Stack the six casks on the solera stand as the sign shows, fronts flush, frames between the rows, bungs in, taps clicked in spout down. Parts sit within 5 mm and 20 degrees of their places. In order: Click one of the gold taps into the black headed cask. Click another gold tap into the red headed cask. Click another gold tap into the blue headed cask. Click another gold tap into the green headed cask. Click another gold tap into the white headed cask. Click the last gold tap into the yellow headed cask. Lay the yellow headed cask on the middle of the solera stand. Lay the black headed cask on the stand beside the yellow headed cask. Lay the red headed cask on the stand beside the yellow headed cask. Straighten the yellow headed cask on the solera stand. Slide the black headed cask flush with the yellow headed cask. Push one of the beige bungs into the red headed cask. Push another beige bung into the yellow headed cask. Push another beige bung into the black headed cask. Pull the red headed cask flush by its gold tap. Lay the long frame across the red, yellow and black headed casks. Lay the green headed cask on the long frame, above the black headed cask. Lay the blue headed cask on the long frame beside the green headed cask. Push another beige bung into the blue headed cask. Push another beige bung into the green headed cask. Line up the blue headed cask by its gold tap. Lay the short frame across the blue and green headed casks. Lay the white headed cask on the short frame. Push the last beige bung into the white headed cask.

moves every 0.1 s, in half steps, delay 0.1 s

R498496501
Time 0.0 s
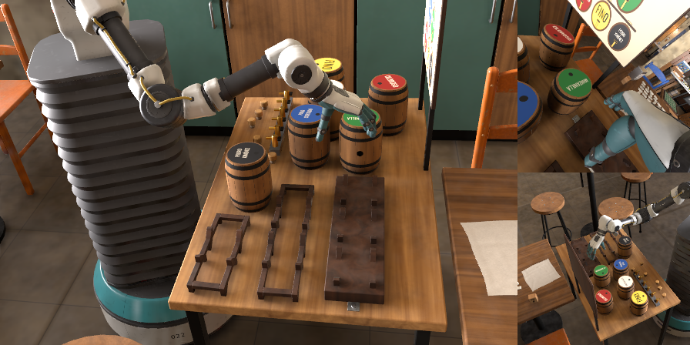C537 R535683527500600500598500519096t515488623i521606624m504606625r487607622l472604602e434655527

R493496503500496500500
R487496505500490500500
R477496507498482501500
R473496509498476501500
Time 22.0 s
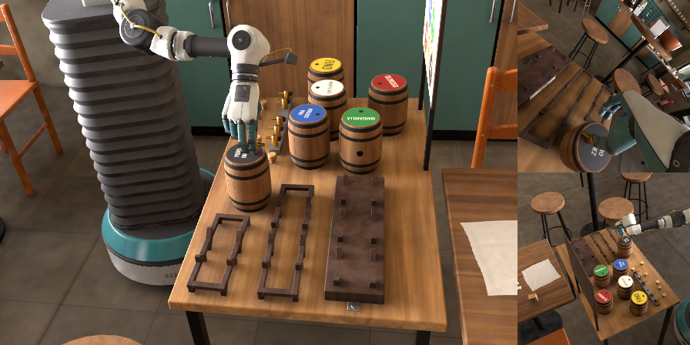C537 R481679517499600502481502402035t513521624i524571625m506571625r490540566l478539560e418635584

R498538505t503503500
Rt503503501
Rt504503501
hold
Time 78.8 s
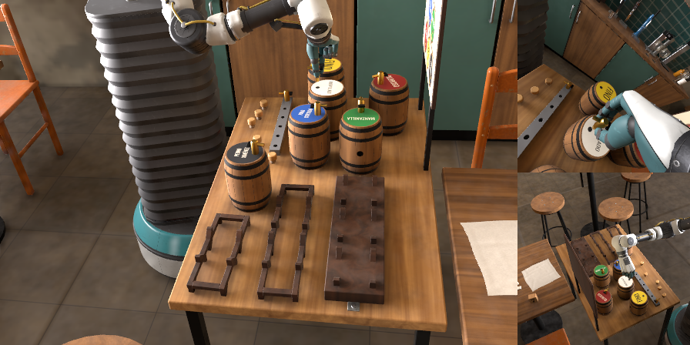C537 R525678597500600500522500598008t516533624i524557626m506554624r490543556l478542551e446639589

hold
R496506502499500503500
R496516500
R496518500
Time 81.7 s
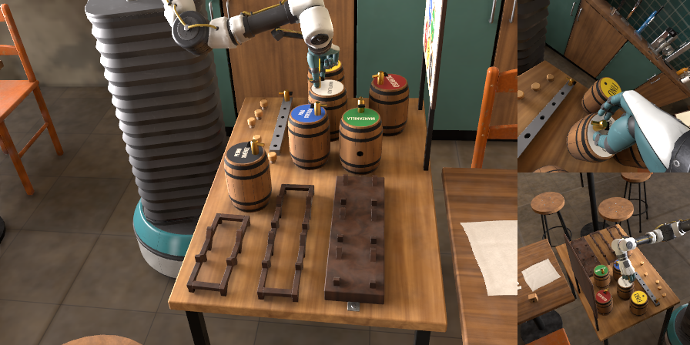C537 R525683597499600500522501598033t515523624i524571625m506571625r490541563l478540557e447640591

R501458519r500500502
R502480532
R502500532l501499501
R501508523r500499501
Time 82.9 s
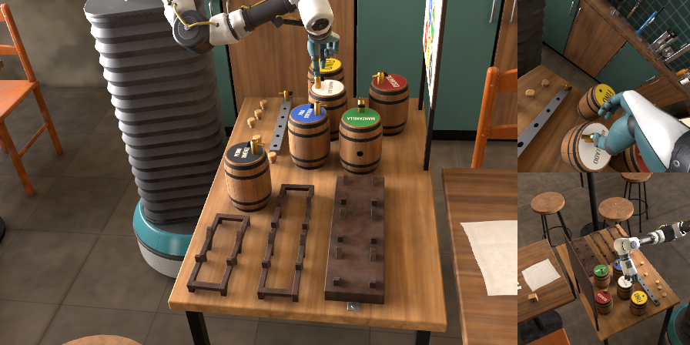C537 R526679602500600497522503598034t515522624i524571625m506572625r490540566l479539560e448642594

hold
R499538503
hold
R497524503t498498502
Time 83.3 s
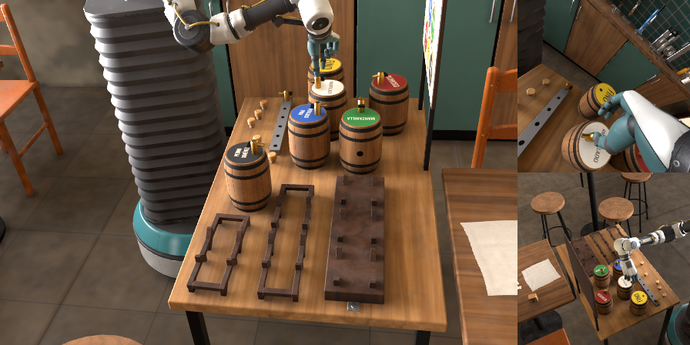C537 R526679602499600496522504598033t516523624i524571625m506572625r490540566l479539560e449642594

R497500503
R498480505t499502501i500496500m500496500
R497462508t501503499i499496499
R487460521504498500500t502511497i499492499m500493499r500500498l500500498
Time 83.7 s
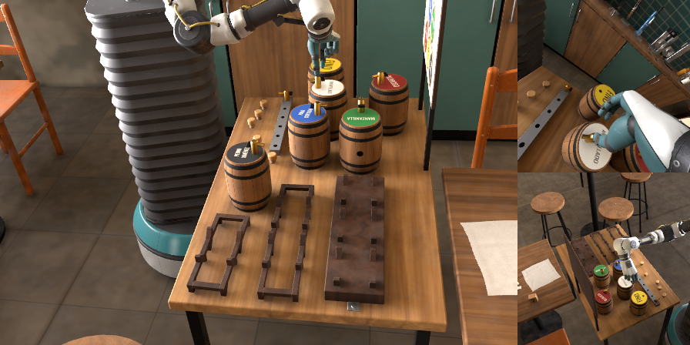C537 R526678602498600499522502598031t514524625i524570625m506570625r490540566l479539560e448641593

R468478544501496502500t501501500i500499500m500499500r500500501l500501500
R453508565499494503500r500500501l500500501
R444530578498494501500l500500501
R441548583500494500500
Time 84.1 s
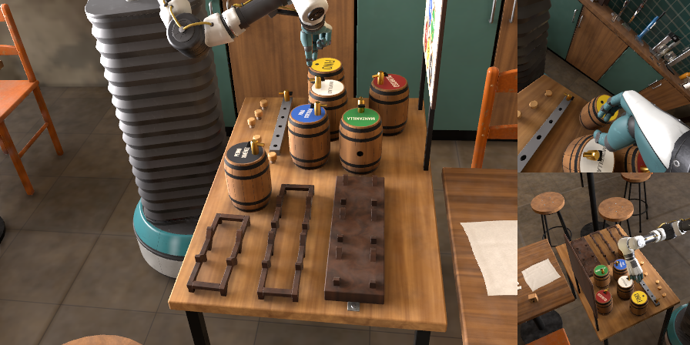C537 R520676611497600498519502598025t515527624i524567625m506567625r490540566l479539560e444642591

R441560583502494499500
R447570581
R453574578501498497500
R459576573501498497500
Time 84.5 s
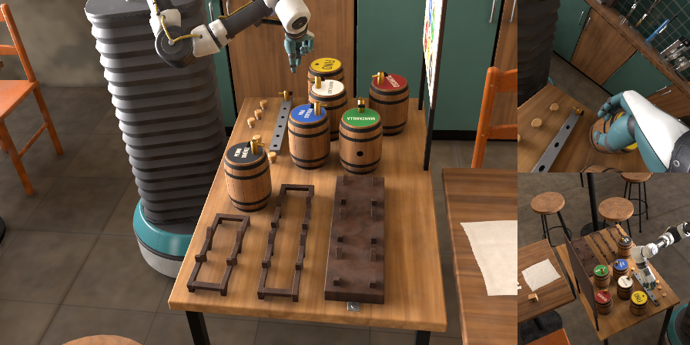C537 R508690628498600499516501599027t515526625i524567625m506567625r490540566l478539560e431654598

R464572569501498497500
R472566553501498497500
R484558530
R494544511
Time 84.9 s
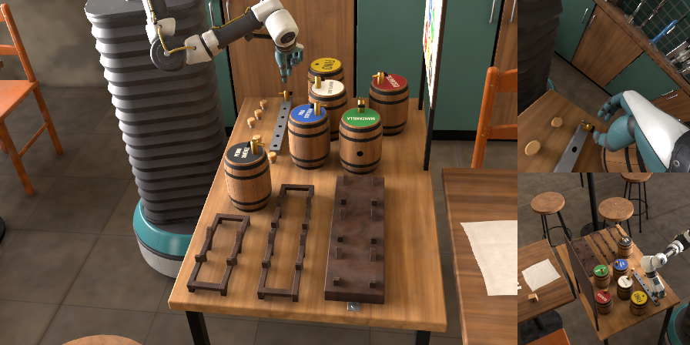C537 R502703638500600500515500599027t515526625i524567625m506568625r490540566l478539560e424663610

R499522503
hold
hold
hold
hold
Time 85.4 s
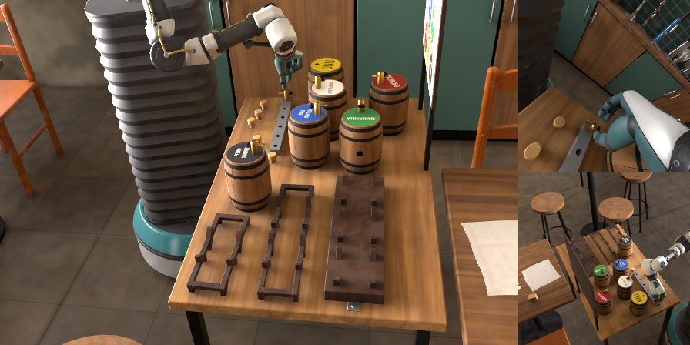C537 R502706638500600500515500599027t515526625i524567625m506568625r490540566l478539560e423663612

hold
R501498502
R503498501
hold
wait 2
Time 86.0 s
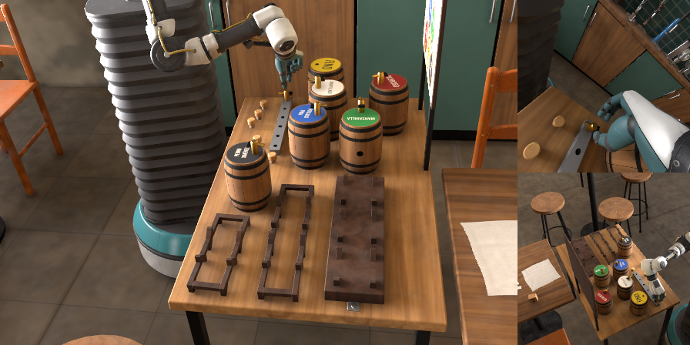C537 R503706638500600500515500599027t515526625i524567625m506568625r490540566l478539560e424663612

R500514504500498500500
R500532506500494500500
R500552506
R502558504
R499548503
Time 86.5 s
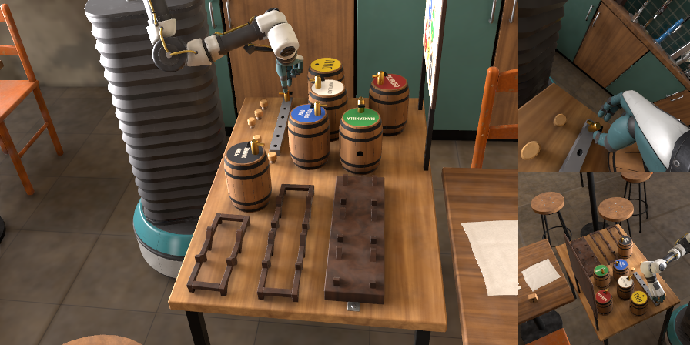C537 R503714639500600500512500599027t515526625i524567625m506568625r490540566l478539560e425665616

R499526503
R498508501
hold
R501498502
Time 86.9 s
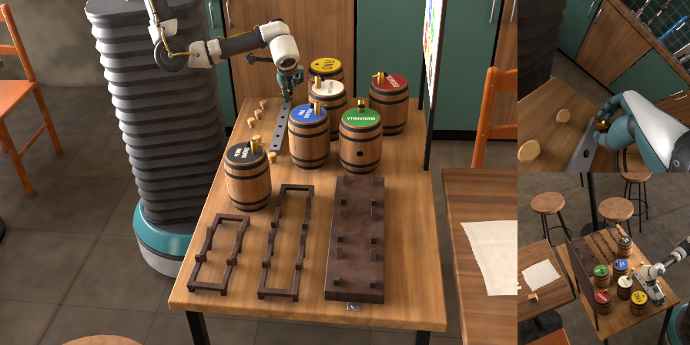C537 R503719639500600500512500599027t515526625i524567625m506568625r490540566l478539560e425666618

R501498502t500507500i500495500m500495500
hold
Ri500495500m500495500
Rt500506500i500495500m500495500
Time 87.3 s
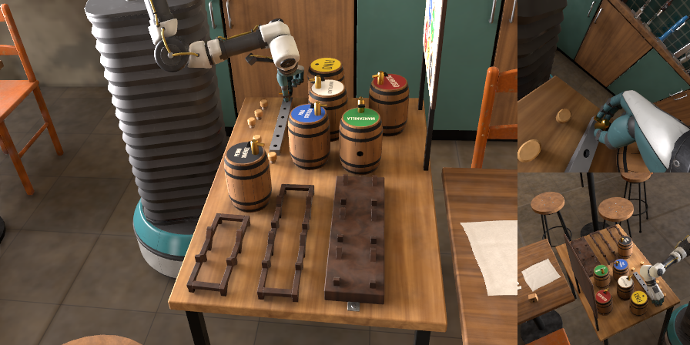C537 R503719639500600500512500599017t515531625i524563625m506563625r490540566l478539560e425666618

Rt500500499i500495500m500495500
Ri500495500m500495500
Ri500495500m500495500
Rt500506499i499499499m500499499
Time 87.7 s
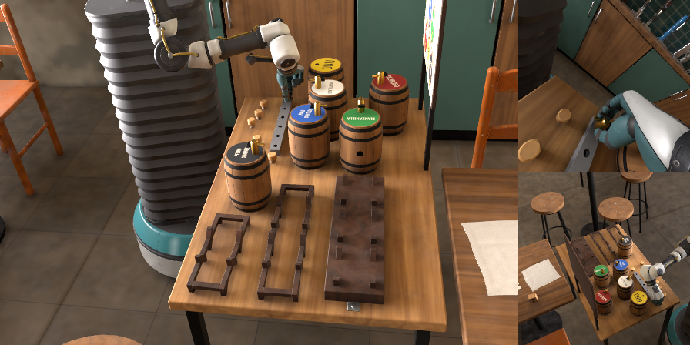C537 R503719639500600500512500599013t515531624i524558626m506558626r490540566l478539560e425666618

Rt501514497i499498499m500498498r500500498l501500498
Rt502520495i499495498m500496497r500500497
Rt502518494i499492497m499493496l501500497
Ri498491496m499491496r500500497
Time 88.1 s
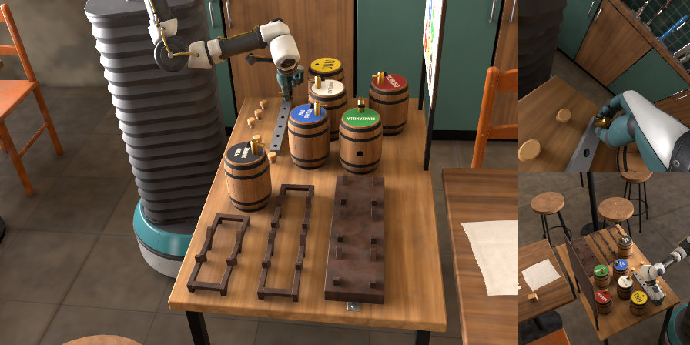C537 R503719639500600500512500599009t515535624i524559626m507559625r490540564l479539558e425666618

Rr500500497l501500497
Ri498491497r500500497
Rm500493497r500500497l500500498
Rr500500497l500500498
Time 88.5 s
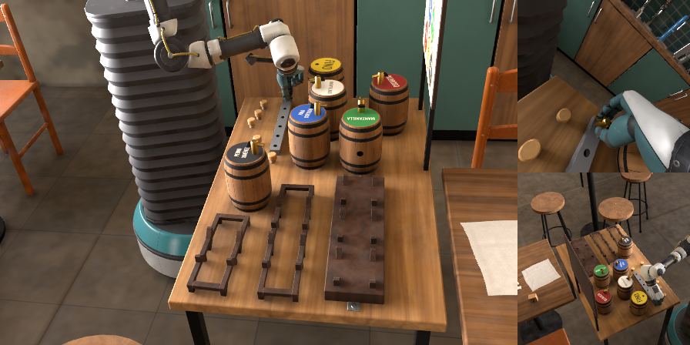C537 R503719639500600500512500599008t515535624i524558625m506558625r490540560l479539555e425666618

R499482503
R499458503i498492497r500501498l500501498
R505430502
R513410501500504500500
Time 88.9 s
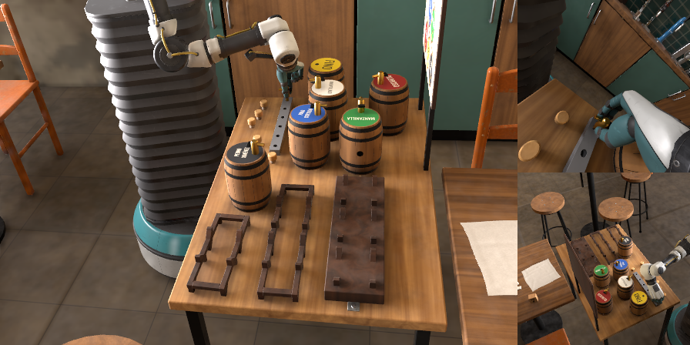C537 R503714639500600500512500599008t516535624i524558625m506558625r490540558l479540553e424665617

R525396498500508500500t501516495r499501499l500501499
R535388496498512501500
R546388491498512501500
R553388487501514502500r500501499l500501499
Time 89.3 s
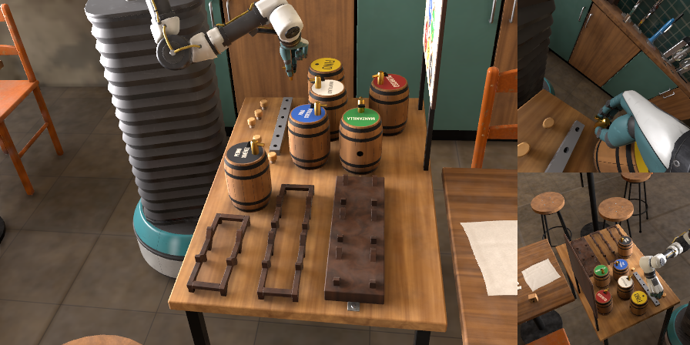C537 R509692638500600499519501598008t515535624i524558625m506558625r490541557l478541552e431661609

R560400482501514502500
R570410475500516500500
R568434476501514497500
R557456481501512497500
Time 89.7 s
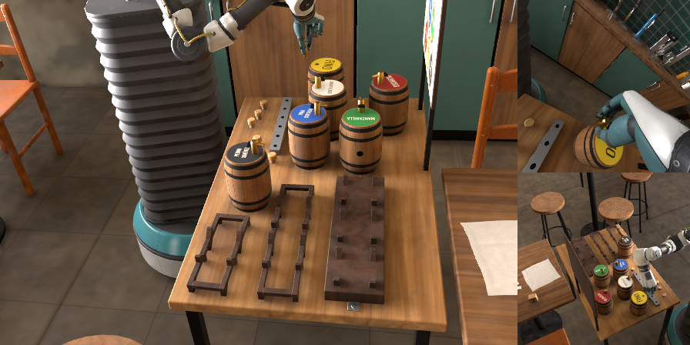C537 R520677634499600499527501596008t515535624i524558625m506558625r490542556l478542551e441656607

R536488487
R516518496500504500500
R503530501
R497520503
